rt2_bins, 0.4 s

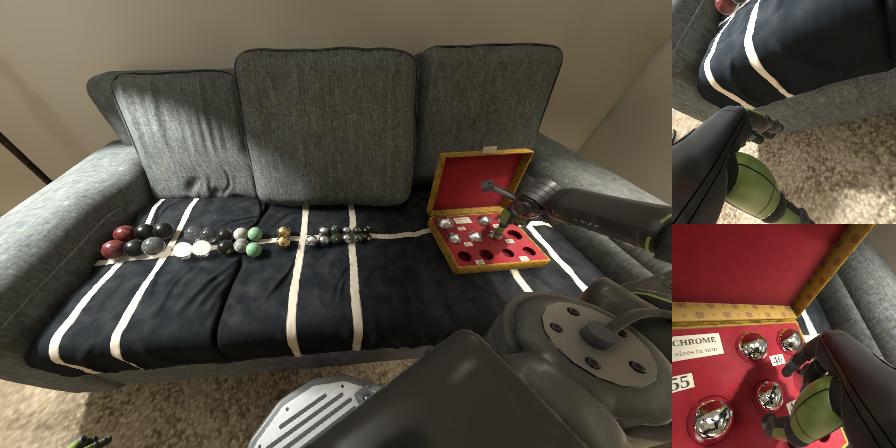R 254 -727 73, -1 0 -100, 33 -94 0, 30, tips 15 17 125, 14 78 125, 7 45 62, -10 43 56, -22 42 51. L 264 349 -26, 0 0 -100, -100 0 0, 96, tips 15 12 123, 21 -106 124, 4 -106 125, -13 -107 122, -28 -104 102. Base. Head -30 45. Camera 88 -42 580, 61 -35 -71, -50 -87 0

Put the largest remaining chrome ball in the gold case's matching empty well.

0 160 181 145 128 128 135 172 128 126 128 129 129 128 128 127 136 128 127 133 128 126 133 128 128 128 128 128 128 0 128 128 128 128 128 128 128 128 128 128 128 128 128 128 128 128 128 128 128 128
